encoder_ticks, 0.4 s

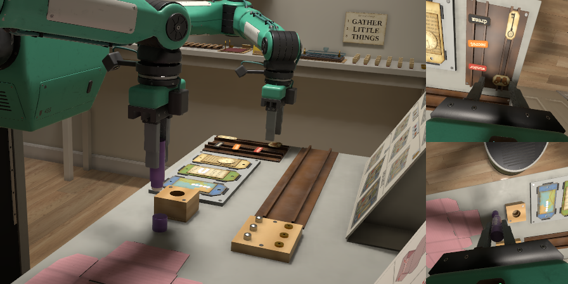R joints 120 56 -116 124 -77 81 -117, 469 -256 116, -1 0 -100, 1 100 0, 23. L joints 94 51 -98 110 91 -84 57, 548 244 42, 0 -1 -100, 2 100 -1, 55. Torso joints 517. Base. Camera 815 -1004 393, -31 91 -29, 94 33 5
3408,2686,727,3455,1172,2965,718,23,3118,2629,930,3299,3081,1092,2699,55,517,0,0,2048

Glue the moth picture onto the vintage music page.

3408,2686,726,3455,1171,2964,719,12,3125,2638,919,3295,3077,1095,2681,55,518,0,0,2048
